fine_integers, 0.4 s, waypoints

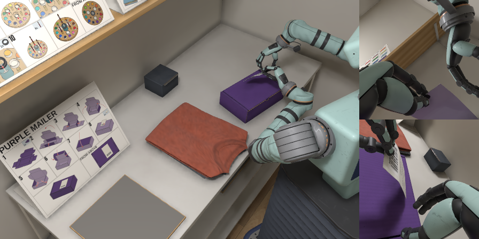R 573 -143 131, -12 7 -99, 54 84 0, 34, tips 13 16 104, 18 63 105, 4 62 105. L 504 -72 175, 89 15 -44, -43 -7 -90, 0, tips 11 -36 103, 18 -42 105, 1 -45 104. Base. Camera -343 845 1140, 60 -35 -72, -51 -86 0
57302,-14267,13057,-8396,-28878,-560,3369,1257,1619,10448,1796,6250,10530,363,6246,10516,50436,-7174,17483,-16293,13873,-8623,0,1086,-3631,10321,1816,-4195,10468,74,-4466,10447,0,0,0

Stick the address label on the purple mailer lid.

57267,-14256,13055,-8400,-28882,-541,3370,1269,1581,10467,1828,6222,10528,357,6313,10523,50451,-7147,17464,-16307,13902,-8621,0,1900,-6851,8311,1491,-1906,9071,480,-3166,9648,4,3,2
